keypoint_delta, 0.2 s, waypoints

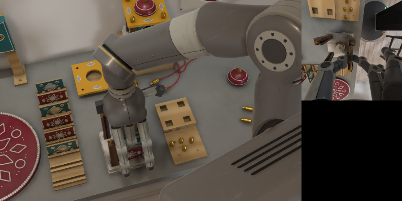R -52 955 558, 4 99 -10, 28 -11 -95, 0, tips 0 -12 175, 30 95 176, 0 8 177, -30 95 175. Base. Camera 1931, 1 82 57, 100 -1 0

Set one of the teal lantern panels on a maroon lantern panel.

R500511500500500501500500501t500519491i500500500m500470483r500500500 B500500500
